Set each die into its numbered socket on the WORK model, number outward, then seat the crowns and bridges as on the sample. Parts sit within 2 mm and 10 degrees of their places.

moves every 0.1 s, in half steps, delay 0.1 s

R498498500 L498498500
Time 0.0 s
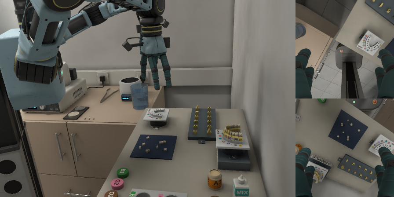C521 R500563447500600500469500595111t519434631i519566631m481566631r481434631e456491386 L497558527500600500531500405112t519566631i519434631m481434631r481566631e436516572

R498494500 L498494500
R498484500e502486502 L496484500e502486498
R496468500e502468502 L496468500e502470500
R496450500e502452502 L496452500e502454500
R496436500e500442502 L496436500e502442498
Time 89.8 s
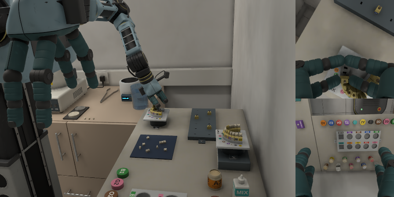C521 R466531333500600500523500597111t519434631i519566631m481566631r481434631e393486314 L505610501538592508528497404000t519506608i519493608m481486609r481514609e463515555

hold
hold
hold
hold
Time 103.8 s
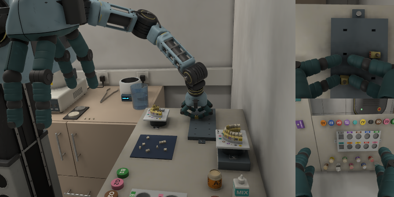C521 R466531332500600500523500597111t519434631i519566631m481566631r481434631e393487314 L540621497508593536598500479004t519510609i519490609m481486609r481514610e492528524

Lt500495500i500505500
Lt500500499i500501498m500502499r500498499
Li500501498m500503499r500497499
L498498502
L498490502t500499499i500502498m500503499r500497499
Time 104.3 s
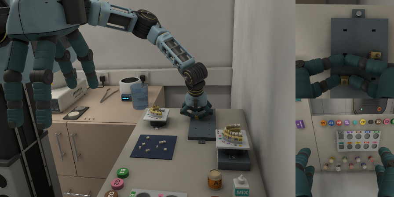C521 R466531332500600500523500597111t519434631i519566631m481566631r481434631e393487314 L540621497508593536598500479000t519507609i519493609m481486608r481514608e492528524

L498474502500502500500i500502498m500504498r500496498
L500448502500504500500
L496426502500512500500i500501500m500502499r500498499
L492412502500526500500t500500499
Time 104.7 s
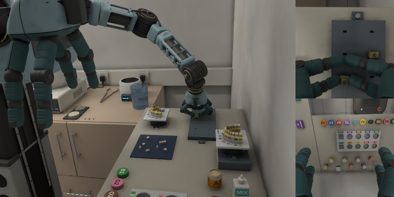C521 R467531333500600500523500597111t519434631i519566631m481566631r481434631e393487314 L541616497509593536597500477000t519507608i519493608m481486609r481513609e492525527

L482416505500538500500t500500499
L472434508502546500500t500500499i500500499
L462458508502550500500t500499500i500501499m500503498r500497498
L456478508500552500500i500502499m500504498r500496498
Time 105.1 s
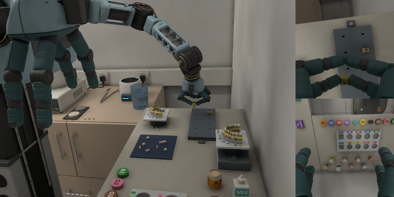C521 R466531333500600500523500597111t519434631i519566631m481566631r481434631e393487314 L538604498516593534591499458000t519507608i519493608m481486609r481514609e488519535

L452490509500554502500i500502499
L450496509500554502500i500501500m500502499r500498499
L450498509500554500500
L450498509500554500500
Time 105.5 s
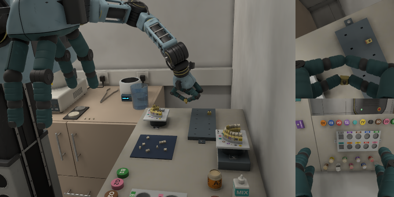C521 R466531333500600500523500597111t519434631i519566631m481566631r481434631e393487314 L532602499524593529577500437000t519507608i519493608m481486609r481513609e483517541

L450500507500554500500i500500499
L450500507500552500500
L448500507500552502500
L448500507500552500500i500501499m500503498r500497498
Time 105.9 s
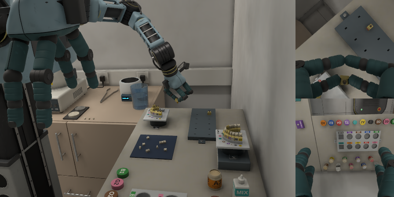C521 R466531333500600500523500597111t519434631i519566631m481566631r481434631e393487314 L525602500532592521556500417000t519507608i519493608m481486609r481514609e475516548

L448498505500554500500t500499499i500502498m500504497r500496497
L446500505500554500500m500504498r500496498
L448502505500554500500t500501500i500501500m500502499r500498499
L454508503500552500500t500500501
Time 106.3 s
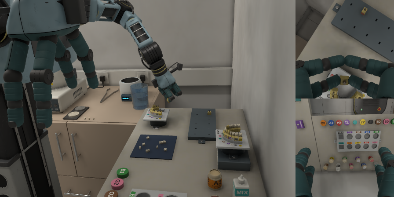C521 R466531333500600500523500597111t519434631i519566631m481566631r481434631e393487314 L517602500536592512530500404000t519507608i519493607m481486609r481513608e466514554

L462516502498546500500
L476526501498534502500t500499499i500502499m500504498r500496498
L486530501500522502500
L492528500t500499499
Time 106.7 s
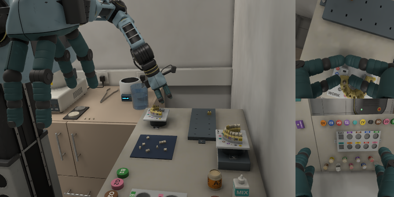C521 R466531333500600500523500597111t519434631i519566631m481566631r481434631e393487314 L511605500538593501503500400000t519507608i519493608m481486609r481513609e460513557

L496520500500504500500t500500501i500500499m500502499r500498499
Lt500500501
Lt500499500
Lt500499499i500502499m500504498r500496498
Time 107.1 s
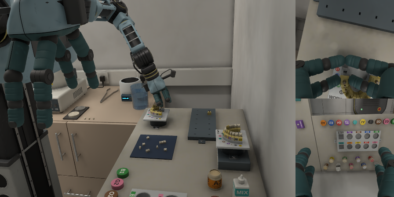C521 R466531333500600500523500597111t519434631i519566631m481566631r481434631e393487314 L510608500537593500499500400000t519507609i519493608m481486609r481513609e460514556

L498500500
Lt500499499
Lt500500499i500501500m500502499r500498499
L498500500t500501500
L494500500504500500500t500501500
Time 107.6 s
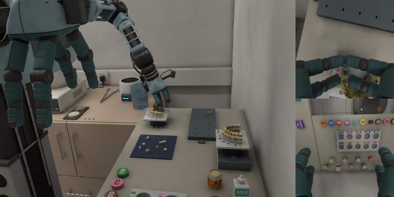C521 R466531333500600500523500597111t519434631i519566631m481566631r481434631e393487314 L510608500537593500500500400000t519507608i519493608m481486609r481513609e461514556

L494502500t500499500i500501499m500503498r500497498
L494506498506500500500t500498499i500502498m500504497r500496497
L494508500
L496512500t500499500i500500499m500502499r500498499
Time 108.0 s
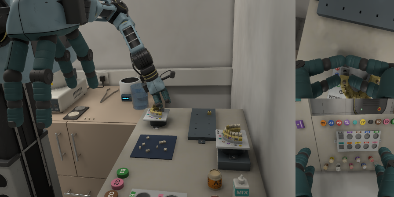C521 R466531333500600500523500597111t519434631i519566631m481566631r481434631e393487314 L510609500538593502500503400000t519507608i519494607m481486609r481513609e462515556

L496512500i500500501m500502499
L498510500
L498508500i500501500
Lm500503498r500497498
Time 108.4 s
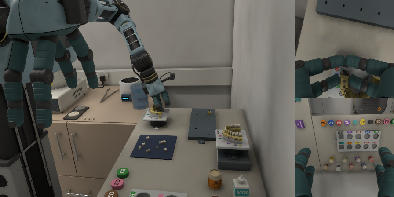C521 R466531333500600500523500597111t519434631i519566631m481566631r481434631e393487314 L509611500537593503500503400000t519507608i519493608m481486609r481513609e463516555

Li500501499r500498498
Lt500500499
Lm500502499r500498499
hold
Li500501499m500503498r500497498
Li500500499
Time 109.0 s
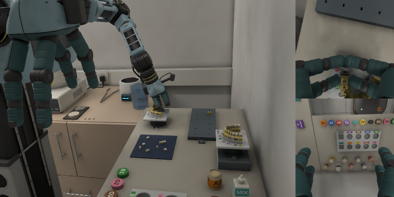C521 R466531333500600500523500597111t519434631i519566631m481566631r481434631e393487314 L509611500537593503500503400000t519507608i519493608m481486609r481514609e463516555

Lt500504500i500496500m500500499r500500499
Lt500509501i500491501m500497500r500504500
Lt500510501i500489501m500496500r500505500
Li500492501m500496500r500505501
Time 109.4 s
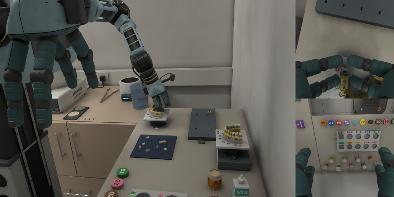C521 R466531333500600500523500597111t519434631i519566631m481566631r481434631e393487314 L509611500537593503500503400012t519515609i519486608m481484609r481516608e463516555

Lr500502501
hold
Lt500501500
L498496502
L498490502
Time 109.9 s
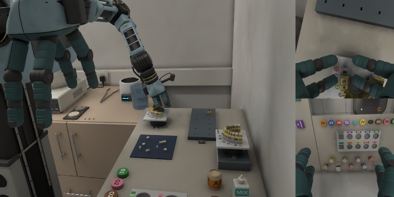C521 R466531333500600500523500597111t519434631i519566631m481566631r481434631e393487314 L509611500537593503500503400020t519518609i519482609m481481609r481518609e463516555

L498478502500498500500
L500462502500494500500
L504454502500486500500
L512456505500472500500
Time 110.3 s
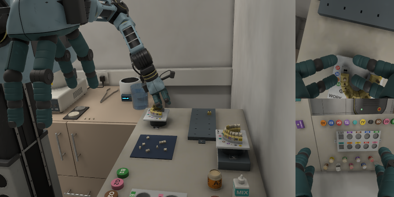C521 R466531333500600500523500597111t519434631i519566631m481566631r481434631e393487314 L510607501537593504503503400020t519519609i519482609m481481609r481518609e461514556

L526468507498460500500
L546480507498452500500e543496482
L558490507498448500500e557498473
L569494508500446498500e562502466
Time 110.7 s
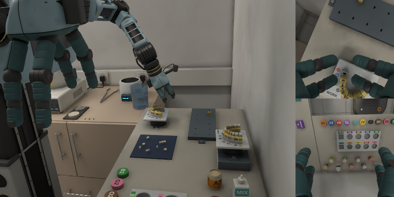C521 R466531333500600500523500597111t519434631i519566631m481566631r481434631e393487314 L514603502536593510522502402020t519519609i519482609m481481609r481518609e463514555

L571496508500446498500
L570498506500446498500
L570498504500446498500
L570498506500446498500
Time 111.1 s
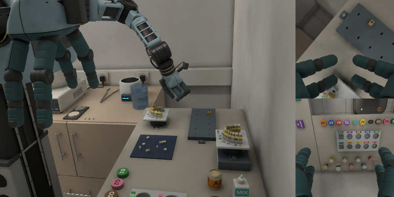C521 R466531333500600500523500597111t519434631i519566631m481566631r481434631e393487314 L525603503531593520550502413020t519519609i519482609m481481609r481518609e472514550

L568498506500446498500
L568498504498446498500
L566498504498446498500
L568498502500446498500
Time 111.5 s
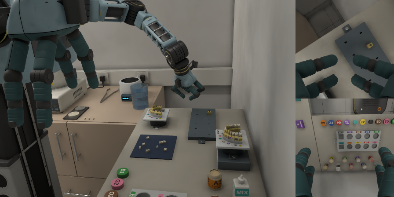C521 R466531333500600500523500597111t519434631i519566631m481566631r481434631e393487314 L537603504525593528573501431020t519519609i519482609m481481609r481518609e481516543

L566504504500446498500
L566516502500446498500
L564534502500448498500
L556558501500450498500
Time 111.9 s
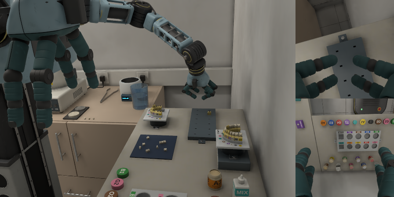C521 R466531333500600500523500597111t519434631i519566631m481566631r481434631e393487314 L547604505516593534590501456020t519519609i519482609m481481609r481518609e488518535

L544574502500458498500
L528582500500472498500
L514574501500484496500
L506554502
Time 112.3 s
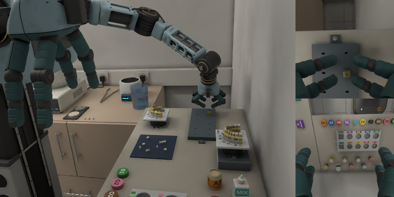C521 R467531332500600500523500597111t519434631i519566631m481566631r481434631e393487314 L555617505508593536597501477020t519519609i519482609m481481609r481518609e494527521

L500534502
hold
hold
hold
